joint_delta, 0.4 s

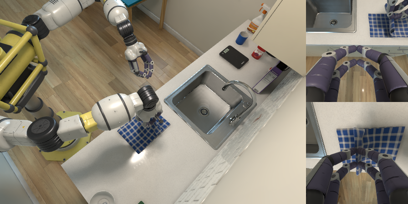R joints 103 -5 -102 42 -70 84 -15, 891 71 1010, 6 11 -99, -50 -86 -13, 0, tips 30 -13 232, 29 11 232, -29 13 232, -29 -11 232. L joints 101 66 -94 116 83 -58 113, 767 372 1036, 53 -31 -79, -50 -86 0, 0, tips 30 9 234, 29 -13 234, -29 -11 234, -29 11 234. Torso joints 604. Camera 961 -421 2160, -6 47 -88, 96 28 8

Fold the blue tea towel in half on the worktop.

R476471495458491484487500t500518491i500474487m500473487r500526487 L500501500500500501500501t500498499i500502499m500503498r500497499
